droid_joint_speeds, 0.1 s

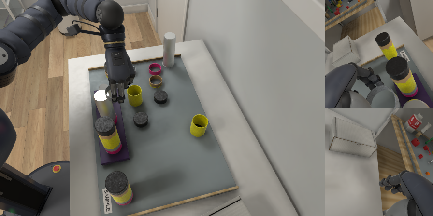R joints 90 57 -68 130 69 -95 68, 465 -197 253, 0 0 -100, 100 0 0, 96, tips 15 -12 123, 21 106 124, 4 106 125, -13 107 122, -28 104 102. L joints 54 88 -37 122 120 -73 -19, 375 291 238, -14 -9 -99, -56 83 0, 53, tips 15 -11 124, 24 -79 125, 6 -80 125, -10 -42 56, -22 -42 51. Torso joints 624. Base. Camera 604 -95 772, -11 56 -83, 98 22 2

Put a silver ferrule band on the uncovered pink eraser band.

[0.00, -0.01, 0.00, -0.02, 0.00, 0.00, -0.01, 0.00, 0.000, 0.000, 0.000, 0.000, 0.000, 0.000, 0.000, 0.000, 0.000, 0.000, 0.000, 0.000, 0.000, 0.000, 0.000, 0.33, 0.70, -0.58, 0.39, 0.50, 0.29, -0.56, 0.60, 0.000, 0.000, 0.000, 0.000, 0.000, 0.000, 0.000, 0.000, 0.000, 0.000, 0.000, 0.000, 0.000, 0.000, 0.000, -0.002, 0.000, 0.000, 0.00]
